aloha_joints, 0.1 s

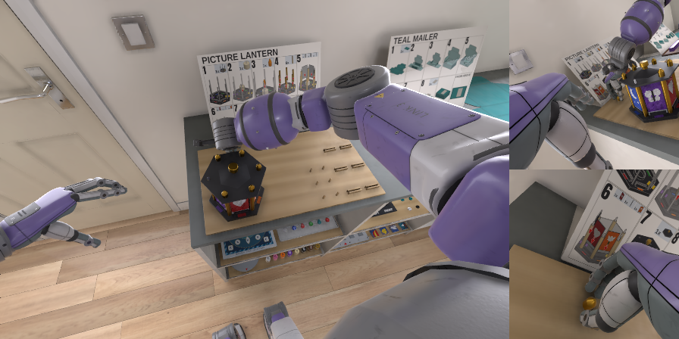R joints 85 23 -109 76 -144 62 -78, 562 -114 846, 0 0 -100, 93 -38 0, 25, tips 15 27 125, 24 67 125, 7 67 125, -10 40 66. L joints 4 32 16 119 85 -72 -35, 366 207 993, 12 -45 -88, -67 62 -40, 96, tips 15 12 123, 21 -106 124, 4 -106 125, -13 -107 122. Torso joints 515. Base. Head -21 55. Camera 100 -25 1400, 54 -20 -82, -35 -94 0
[0.062, 0.563, 0.287, 2.076, 1.482, -1.255, -0.612, 1.00, 0.015, 0.012, 0.123, 0.021, -0.106, 0.124, 0.004, -0.106, 0.125, -0.013, -0.107, 0.122, 1.482, 0.397, -1.905, 1.321, -2.509, 1.081, -1.362, 0.26, 0.015, 0.027, 0.125, 0.024, 0.067, 0.125, 0.007, 0.067, 0.125, -0.010, 0.040, 0.066, 0.515, 0.000, 0.000, 0.000, -0.359, 0.956]

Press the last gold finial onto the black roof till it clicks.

[0.062, 0.563, 0.287, 2.076, 1.482, -1.255, -0.612, 1.00, 0.015, 0.012, 0.123, 0.021, -0.106, 0.124, 0.004, -0.106, 0.125, -0.013, -0.107, 0.122, 1.482, 0.397, -1.905, 1.321, -2.509, 1.081, -1.361, 0.16, 0.015, 0.032, 0.125, 0.023, 0.062, 0.125, 0.007, 0.062, 0.125, -0.010, 0.040, 0.066, 0.515, 0.000, 0.000, 0.000, -0.359, 0.956]
